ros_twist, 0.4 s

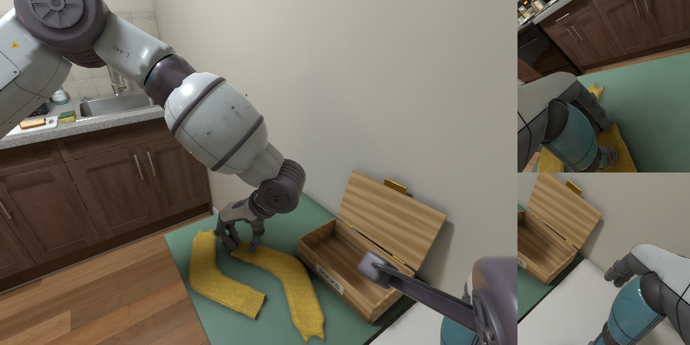R 655 -448 1006, 0 0 -100, 100 0 0, 119, tips 21 -14 152, 30 130 154, 6 130 155. L 675 -8 845, 1 -1 -100, 40 -92 1, 30, tips 21 -33 153, 30 -83 155, 6 -83 154. Camera 395 -413 1352, 55 65 -51, 75 -66 -3

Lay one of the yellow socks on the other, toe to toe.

right_twist: {linear: {x: 0.000, y: 0.000, z: 0.000}, angular: {x: 0.00, y: 0.00, z: 0.00}}
right_gripper: {position: 0.119}
right_thumb: {thumb_x: 0.000, thumb_y: 0.000, thumb_z: 0.000}
right_index: {index_x: 0.000, index_y: 0.000, index_z: 0.000}
right_middle: {middle_x: 0.000, middle_y: 0.000, middle_z: 0.000}
left_twist: {linear: {x: 0.000, y: 0.000, z: -0.015}, angular: {x: 0.00, y: 0.00, z: 0.00}}
left_gripper: {position: 0.030}
left_thumb: {thumb_x: 0.000, thumb_y: 0.000, thumb_z: 0.000}
left_index: {index_x: 0.000, index_y: 0.000, index_z: 0.000}
left_middle: {middle_x: 0.000, middle_y: 0.000, middle_z: 0.000}
